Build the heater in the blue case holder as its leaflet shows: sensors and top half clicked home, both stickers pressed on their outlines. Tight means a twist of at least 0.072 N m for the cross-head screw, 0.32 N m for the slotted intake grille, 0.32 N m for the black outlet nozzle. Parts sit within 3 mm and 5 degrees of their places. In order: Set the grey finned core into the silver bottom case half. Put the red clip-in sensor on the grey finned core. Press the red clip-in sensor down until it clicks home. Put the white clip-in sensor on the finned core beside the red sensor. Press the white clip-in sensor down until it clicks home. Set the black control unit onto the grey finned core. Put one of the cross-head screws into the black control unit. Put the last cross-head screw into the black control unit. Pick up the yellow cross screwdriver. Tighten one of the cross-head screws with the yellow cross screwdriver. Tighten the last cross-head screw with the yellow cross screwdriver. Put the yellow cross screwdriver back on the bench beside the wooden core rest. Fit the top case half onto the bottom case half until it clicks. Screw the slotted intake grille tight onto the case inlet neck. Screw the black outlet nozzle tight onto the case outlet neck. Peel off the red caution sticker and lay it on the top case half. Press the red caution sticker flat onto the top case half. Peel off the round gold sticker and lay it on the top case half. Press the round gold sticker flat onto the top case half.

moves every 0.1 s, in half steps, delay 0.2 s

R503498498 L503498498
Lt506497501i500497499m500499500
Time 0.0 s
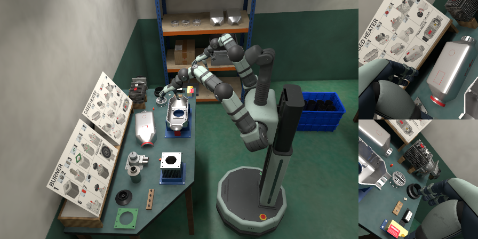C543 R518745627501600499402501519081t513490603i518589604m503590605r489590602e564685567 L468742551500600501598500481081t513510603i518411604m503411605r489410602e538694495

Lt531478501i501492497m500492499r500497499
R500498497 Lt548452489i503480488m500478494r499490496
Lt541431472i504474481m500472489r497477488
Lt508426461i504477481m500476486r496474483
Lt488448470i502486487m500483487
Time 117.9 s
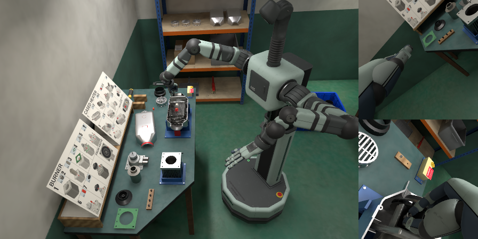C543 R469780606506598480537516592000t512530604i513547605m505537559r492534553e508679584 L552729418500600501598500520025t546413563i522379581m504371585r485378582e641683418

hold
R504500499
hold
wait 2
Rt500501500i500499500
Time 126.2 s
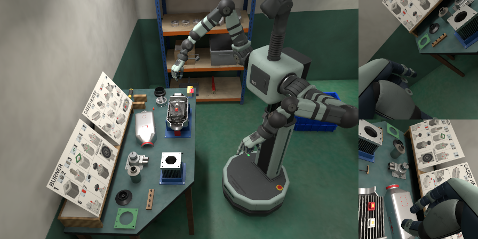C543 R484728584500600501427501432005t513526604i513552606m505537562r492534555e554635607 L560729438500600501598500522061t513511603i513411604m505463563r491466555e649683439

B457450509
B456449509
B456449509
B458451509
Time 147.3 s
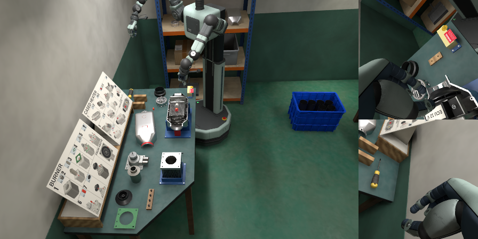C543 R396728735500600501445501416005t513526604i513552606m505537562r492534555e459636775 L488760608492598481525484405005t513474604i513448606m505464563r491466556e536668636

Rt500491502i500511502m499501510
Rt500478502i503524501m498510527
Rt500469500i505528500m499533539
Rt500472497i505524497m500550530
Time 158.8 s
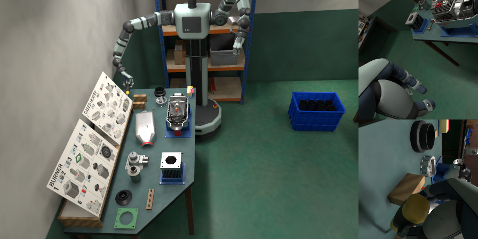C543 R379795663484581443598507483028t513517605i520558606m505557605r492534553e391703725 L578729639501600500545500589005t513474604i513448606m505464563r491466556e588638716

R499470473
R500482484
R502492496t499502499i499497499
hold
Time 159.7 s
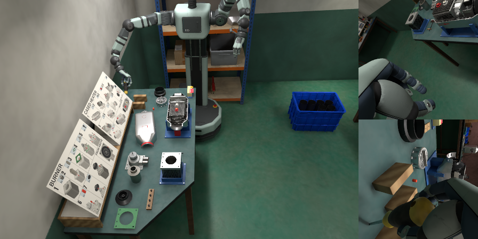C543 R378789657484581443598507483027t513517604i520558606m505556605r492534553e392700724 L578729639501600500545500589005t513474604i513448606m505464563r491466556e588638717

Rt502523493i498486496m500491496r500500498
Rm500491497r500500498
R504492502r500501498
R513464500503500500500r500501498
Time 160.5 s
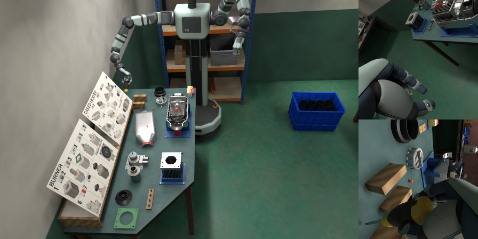C543 R381779656485583446598507483024t513519604i520558606m505554605r492535548e394687723 L578729639501600500545500589005t513474604i513448606m505464563r491466556e588638717

R532376495547500498500
R539380497553500499500
R543384499556500499500
R544398501553500499500
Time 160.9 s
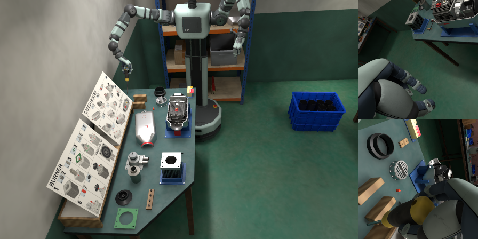C543 R388754656485595473598511486024t513519604i520558606m505554605r492535548e404669720 L578729639501600500545500589005t513474604i513448606m505464563r491466556e588638717

R540418502543500499500
R522452503524500499500
R508482504t501522494i499485496m500491496r500501499
hold
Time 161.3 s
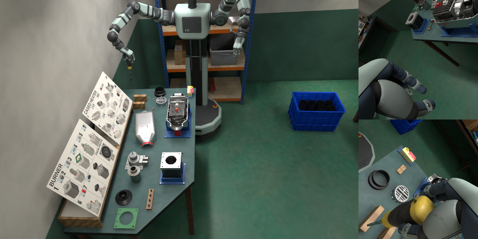C543 R396734656485599506598515491024t513519604i520558606m505554605r492535548e409666716 L578729639501600500545500589005t513474604i513448606m505464563r491466556e588638717

R500498503500500500500
R501498502
B500500501
B500503508
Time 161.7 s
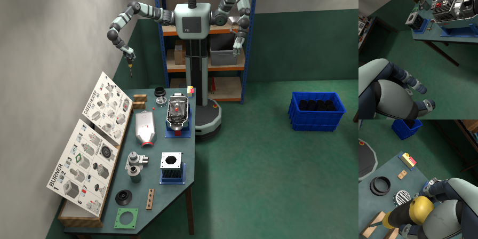C543 R396733657486599508598515491024t512519604i521557606m505554605r492536547e409666715 L578729640501600500545500589005t513474604i513448606m505464563r491466556e588638717

B501509520
Rt504523493i497487496 B501515535
B502520548
B502525559
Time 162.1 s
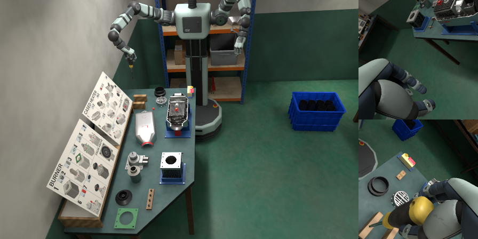C543 R401734652486599507599514495024t511519604i521556606m505554605r492536547e416666709 L584729642501600500541500591005t513474604i513448606m505464563r491466556e594638720

B502529566
B501531572
B501531573
B501530572
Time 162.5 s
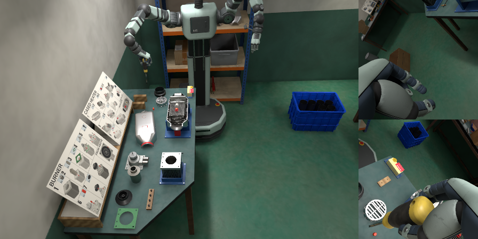C543 R437733630484599505598515513024t512519604i520557606m505554605r492536547e440666689 L618730654501600500524500597005t513474604i513448606m505464563r491466556e613638735

B501528568
B501526560
B501521550
B501516537
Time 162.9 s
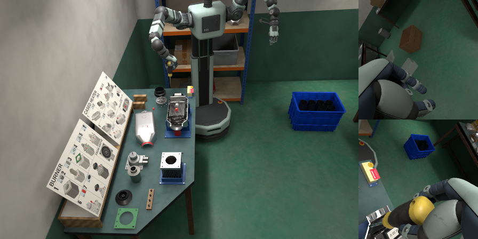C543 R479733616484599501593515534024t512519604i520557606m505554605r492536547e469666673 L651729677501600500503500600005t513474604i513448606m505464563r491466556e629638754

B501510523
hold
hold
R493502501
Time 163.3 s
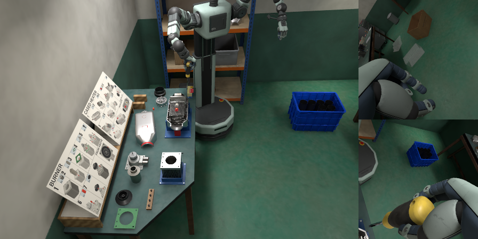C543 R500733612483599500589515542024t512519604i520557606m505554605r492536547e481666669 L666730690500600500493500600005t513474604i513448606m505464563r491466556e634638761

hold
hold
hold
hold
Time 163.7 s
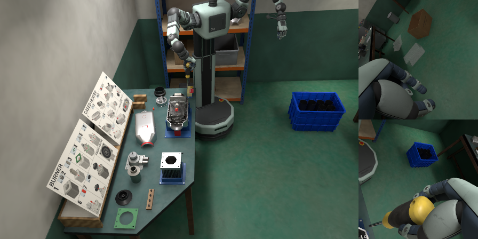C543 R498734612484599500589515542024t512519604i520557606m505554605r492536547e480666669 L664729689501600500494500600005t513474604i513448606m505464563r491466556e634638761

hold
hold
R478478497500512497500
R457458494499524496500
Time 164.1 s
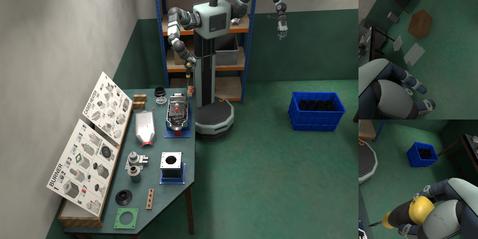C543 R499733612484599500589515542024t512519604i520557606m505554605r492536547e480666669 L665729689501600500494500600005t513474604i513448606m505464563r491466556e634638761

R430458489498534491500
R409470485498538491500
R401496481498540491500
R407520482499538493500
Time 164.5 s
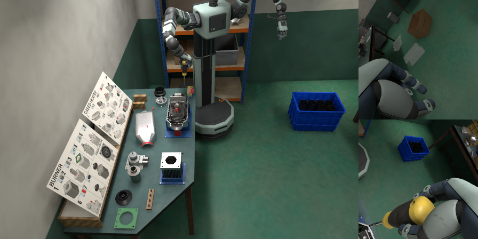C543 R488726609488599502596511524024t512519604i520557606m505554605r492536547e471668673 L665729689501600500494500600005t513474604i513448606m505464563r491466556e634638761

R430538486501532494500
R455544492499524496500
R480528498t504523493i498486495
hold
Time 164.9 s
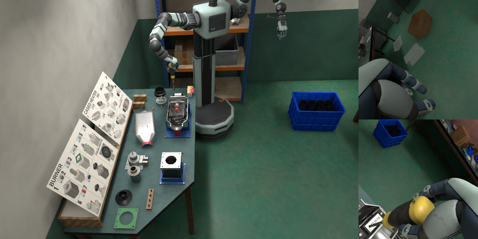C543 R470732605495600504600506498024t512519604i520557606m505554605r492536547e463677673 L664729689501600500494500600005t513474604i513448606m505464563r491466556e634638761

R504498505498500501500
hold
hold
hold
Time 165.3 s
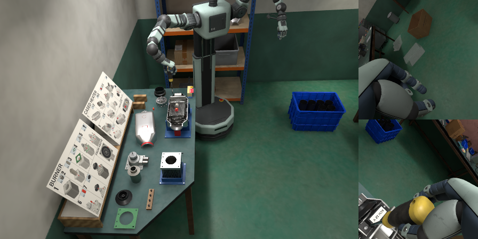C543 R469734605495600503600505495024t513519604i520557605m505554604r492536547e462677673 L664729689501600500494500600005t513474604i513448606m505464563r491466556e634638761

hold
R502496506
hold
hold
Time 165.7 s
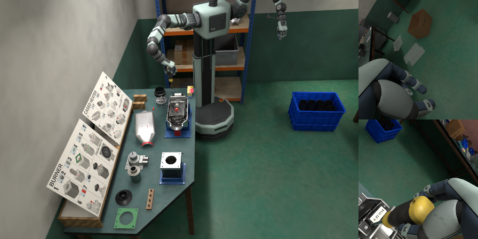C543 R469735605495600504600505495024t513519604i520557605m505554604r492536547e462677673 L664729689501600500494500600005t513474604i513448606m505464563r491466556e634638761

hold
hold
R501510502
R503520500
R503524500
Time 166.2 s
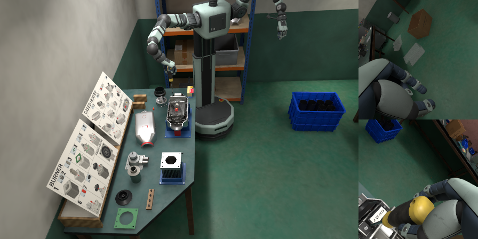C543 R469735605495600503600505495024t513519604i520557605m505554604r492536547e462677673 L664729689501600500494500600005t513474604i513448606m505464563r491466556e634638761

R503522500497500500500
R504512502
hold
R501498504
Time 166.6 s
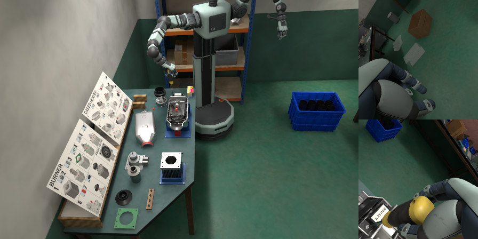C543 R469740604495600503600505495024t514519604i520557605m505554604r492536547e462679672 L664729689501600500494500600005t513474604i513448606m505464563r491466556e634638761

hold
hold
R501502504
R501506504
R499510506
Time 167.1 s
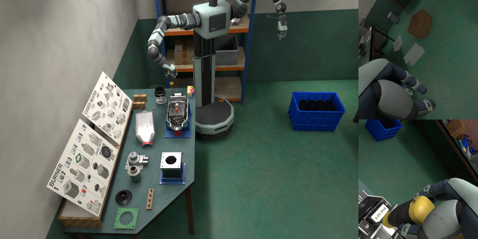C543 R469740604495600502600505495024t514519604i520557605m505554604r492536547e462679672 L664729689501600500494500600005t513474604i513448606m505464563r491466556e634638761

R498514504
R500518503
R498522501t502523493m500493498
R497522502
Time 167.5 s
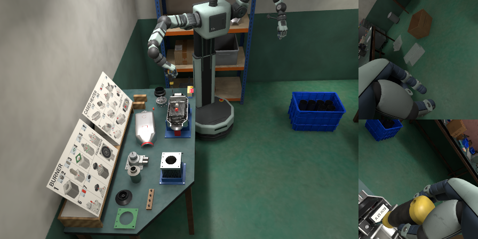C543 R469740605495600502600505495024t514518604i520556605m505554604r492536547e462680672 L665729690501600500494500600005t513474604i513448606m505464563r491466556e634638761

Rt501524493i498488497m500492497
hold
hold
hold
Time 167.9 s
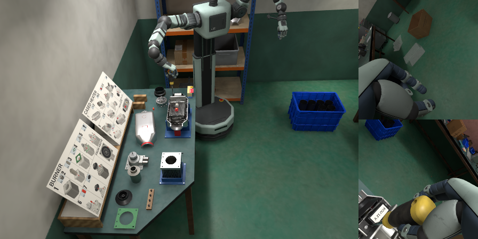C543 R470741605495600501600505495024t513518604i520556605m505554604r492536547e462680672 L665730690500600500494500600005t513474604i513448606m505464563r491466556e635638761

R492516503
R492512503503508500500
R492512503503548500500
R492512503502592499500
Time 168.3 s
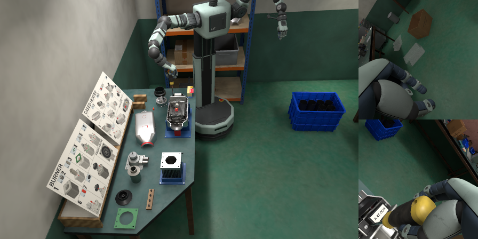C543 R470741605495600502600505494024t512518604i520557605m505554604r492536547e462679672 L665730690500600500494500600005t513474604i513448606m505464563r491466556e635638761

R491512507502614499500
R489512509502618499500e486438562
R491514507502620499500
R492514506502620499500
